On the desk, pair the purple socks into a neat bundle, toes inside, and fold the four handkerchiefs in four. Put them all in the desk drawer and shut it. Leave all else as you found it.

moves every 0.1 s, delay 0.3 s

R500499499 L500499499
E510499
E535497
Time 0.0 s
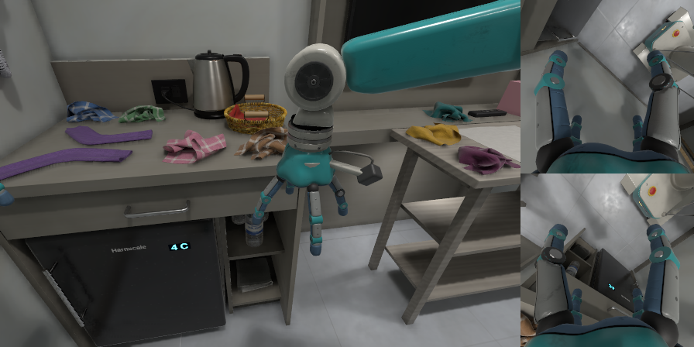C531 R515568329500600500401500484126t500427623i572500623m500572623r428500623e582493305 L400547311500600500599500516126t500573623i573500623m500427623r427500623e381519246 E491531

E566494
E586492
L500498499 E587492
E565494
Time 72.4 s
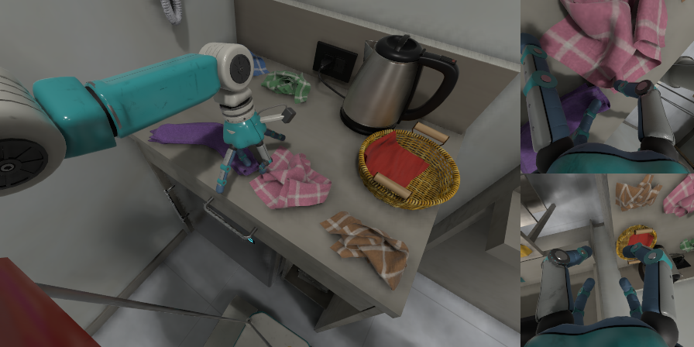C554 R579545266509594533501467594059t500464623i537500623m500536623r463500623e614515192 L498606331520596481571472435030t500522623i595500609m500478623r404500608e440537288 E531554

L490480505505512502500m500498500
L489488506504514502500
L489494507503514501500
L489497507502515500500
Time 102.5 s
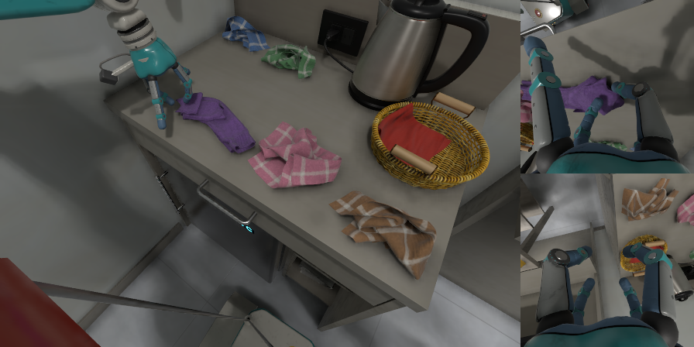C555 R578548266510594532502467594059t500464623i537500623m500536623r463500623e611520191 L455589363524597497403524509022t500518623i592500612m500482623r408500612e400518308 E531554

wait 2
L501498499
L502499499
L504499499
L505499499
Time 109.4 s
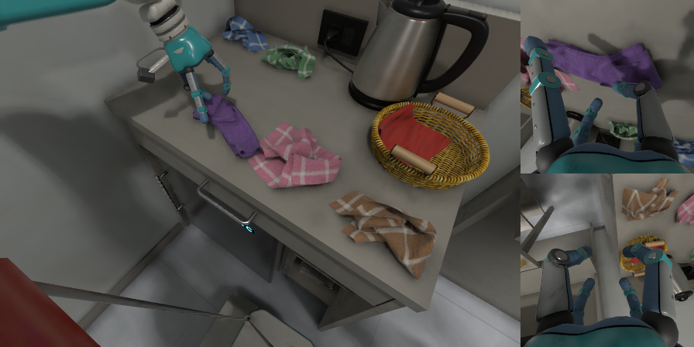C555 R578548266510594532502467594059t500464623i537500623m500536623r463500623e611520191 L478581359540592496408540504025t500519623i592500612m500481623r408500612e407521308 E531554

L505496494497487505500
L504498494498486503500
L504499494498486502500
L505499494498486502500
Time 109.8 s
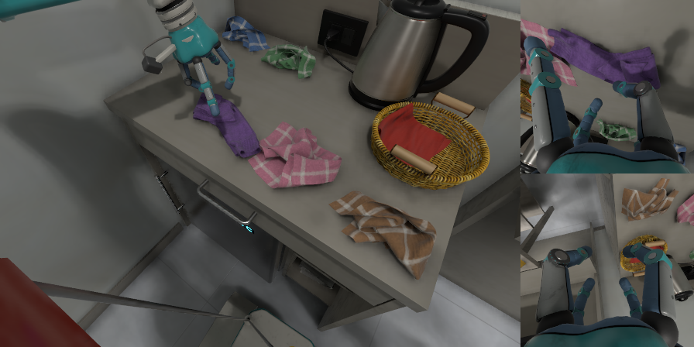C555 R578548266510594532502467594059t500464623i537500623m500536623r463500623e612520191 L480577357532595497406531486026t500520623i592500612m500480623r408500612e409521310 E531554

L505499494498486503500
L505499493498486503500
L505499493498486502500
L504498493498485502500
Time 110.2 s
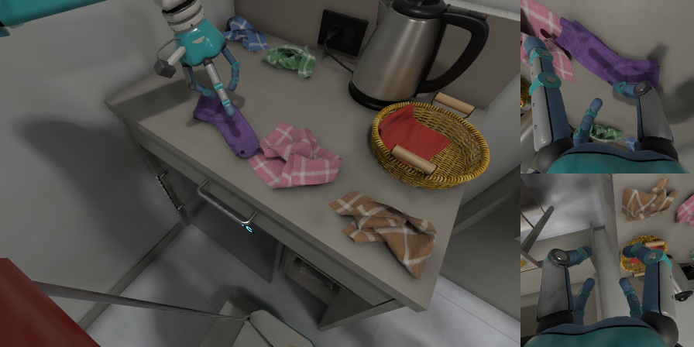C555 R578548266510594532502467594059t500464623i537500623m500536623r463500623e612520191 L482577355528596500410526465026t500520623i592500612m500480623r408500612e410523309 E531554

L504498493498485502500
L504499493498486502500
L504499493498486502500
L504499493498486502500
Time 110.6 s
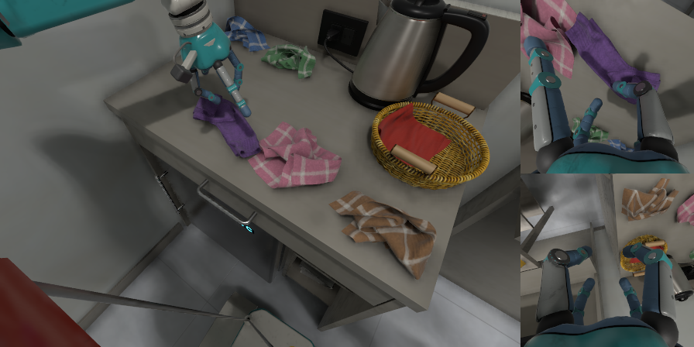C555 R578548266510594532502467594059t500464623i537500623m500536623r463500623e611520191 L483577352524597503419521445026t500520623i592500612m500480623r408500612e413525307 E531554

L504499493498486502500
L504499492498486502500
L504499492498486503500
L503499492498485503500
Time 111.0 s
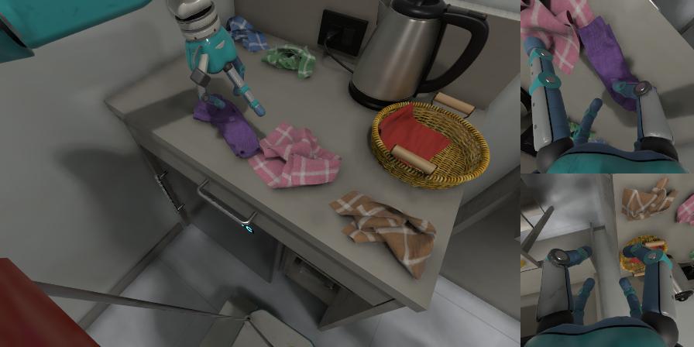C555 R578548266510594532502467594059t500464623i537500623m500536623r463500623e611520191 L485577350520598504431517430026t500520623i592500612m500480623r408500612e415528305 E531554

L504499493498485502500
L504499493498486502500
L504499492498486502500
L504499492498486502500
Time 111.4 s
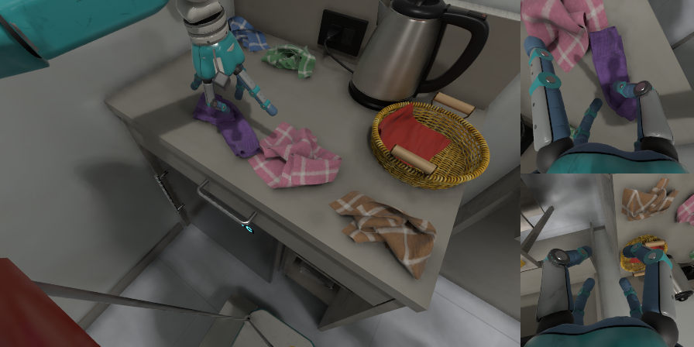C555 R578548266510594532502467594059t500464623i537500623m500536623r463500623e611520191 L487577346515599505450512414026t500520623i592500612m500480623r408500612e419530303 E531554

L503499492498486502500
L503499493498486503500
L503499493498486503500
L503499493498486502500
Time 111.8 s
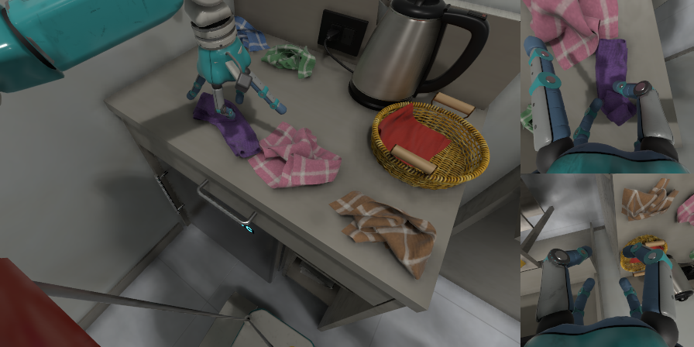C555 R578548266510594532502467594059t500464623i537500623m500536623r463500623e611520191 L489577343511599505470508405026t500520623i592500612m500480623r408500612e422533300 E531554

L503500493498486502500
L503500493498485502500
L502499494498486502500
L503499493498486502500
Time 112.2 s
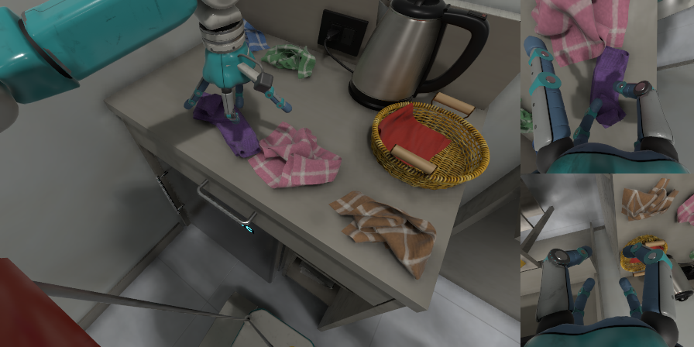C555 R578548266510594532502467594059t500464623i537500623m500536623r463500623e611520191 L490577340506600504491504400026t500520623i592500612m500480623r408500612e427535298 E531554

L503500494498486503500
L502504494499486502500
L502508494500485500500
L501513494500486500500
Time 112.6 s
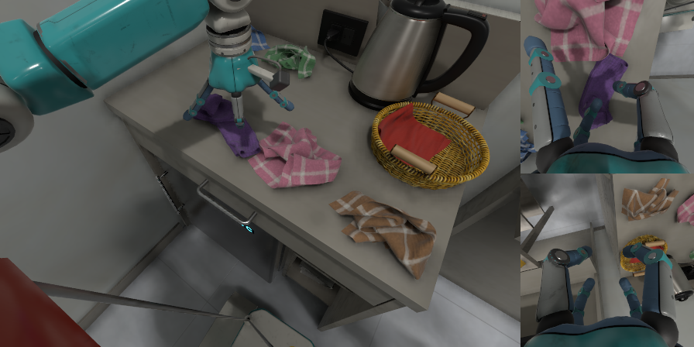C555 R578548266510594532502467594059t500464623i537500623m500536623r463500623e611520191 L491578337502600501513501401026t500520623i592500612m500480623r408500612e431536295 E531554

L501515495500488500500
L501514496500491500500
L501510497500493500500
L500504499
